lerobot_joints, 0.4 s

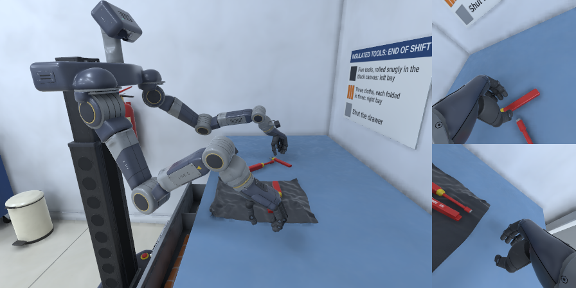R joints 19 33 3 88 15 -87 -17, 563 -322 892, 0 7 -100, 100 0 0, 36, tips 15 21 124, 21 72 125, 4 72 125, -13 72 122, -27 75 109. L joints 24 58 -48 55 15 -72 49, 696 280 876, 3 -4 -100, -85 -53 0, 31, tips 15 -24 124, 21 -70 125, 4 -70 125, -13 -71 122, -27 -73 109. Torso joints 568. Base. Camera 504 -864 1282, -11 95 -30, 99 11 -4
{"right_j1.pos": 19.0, "right_j2.pos": 32.9, "right_j3.pos": 2.9, "right_j4.pos": 88.4, "right_j5.pos": 14.5, "right_j6.pos": -87.2, "right_j7.pos": -16.7, "right_grip.pos": 38, "right_thumb_x.pos": 14.9, "right_thumb_y.pos": 21.0, "right_thumb_z.pos": 123.9, "right_index_x.pos": 21.2, "right_index_y.pos": 72.1, "right_index_z.pos": 125.0, "right_middle_x.pos": 4.3, "right_middle_y.pos": 72.3, "right_middle_z.pos": 124.9, "right_ring_x.pos": -13.0, "right_ring_y.pos": 72.2, "right_ring_z.pos": 121.8, "right_little_x.pos": -27.4, "right_little_y.pos": 74.6, "right_little_z.pos": 109.1, "left_j1.pos": 24.1, "left_j2.pos": 58.3, "left_j3.pos": -48.0, "left_j4.pos": 55.0, "left_j5.pos": 14.6, "left_j6.pos": -71.7, "left_j7.pos": 49.2, "left_grip.pos": 33, "left_thumb_x.pos": 14.7, "left_thumb_y.pos": -23.7, "left_thumb_z.pos": 124.3, "left_index_x.pos": 20.9, "left_index_y.pos": -70.1, "left_index_z.pos": 125.2, "left_middle_x.pos": 4.4, "left_middle_y.pos": -70.2, "left_middle_z.pos": 125.3, "left_ring_x.pos": -12.8, "left_ring_y.pos": -70.6, "left_ring_z.pos": 122.0, "left_little_x.pos": -27.2, "left_little_y.pos": -72.8, "left_little_z.pos": 109.3, "t1.pos": 567.8, "forward.pos": 0.0, "left.pos": 0.0, "turn_left.pos": 0.0}

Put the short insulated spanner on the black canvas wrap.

{"right_j1.pos": 19.1, "right_j2.pos": 33.0, "right_j3.pos": 2.9, "right_j4.pos": 88.4, "right_j5.pos": 14.5, "right_j6.pos": -87.2, "right_j7.pos": -16.7, "right_grip.pos": 38, "right_thumb_x.pos": 15.1, "right_thumb_y.pos": 21.6, "right_thumb_z.pos": 123.9, "right_index_x.pos": 21.2, "right_index_y.pos": 72.3, "right_index_z.pos": 125.1, "right_middle_x.pos": 4.3, "right_middle_y.pos": 72.4, "right_middle_z.pos": 124.9, "right_ring_x.pos": -12.9, "right_ring_y.pos": 71.8, "right_ring_z.pos": 121.8, "right_little_x.pos": -27.4, "right_little_y.pos": 74.4, "right_little_z.pos": 109.1, "left_j1.pos": 23.9, "left_j2.pos": 58.3, "left_j3.pos": -48.0, "left_j4.pos": 54.2, "left_j5.pos": 14.5, "left_j6.pos": -71.1, "left_j7.pos": 49.3, "left_grip.pos": 32, "left_thumb_x.pos": 14.9, "left_thumb_y.pos": -23.5, "left_thumb_z.pos": 124.3, "left_index_x.pos": 20.9, "left_index_y.pos": -69.7, "left_index_z.pos": 125.4, "left_middle_x.pos": 4.4, "left_middle_y.pos": -69.9, "left_middle_z.pos": 125.2, "left_ring_x.pos": -12.8, "left_ring_y.pos": -70.1, "left_ring_z.pos": 122.0, "left_little_x.pos": -28.0, "left_little_y.pos": -72.7, "left_little_z.pos": 109.4, "t1.pos": 567.8, "forward.pos": 0.0, "left.pos": 0.1, "turn_left.pos": 0.0}
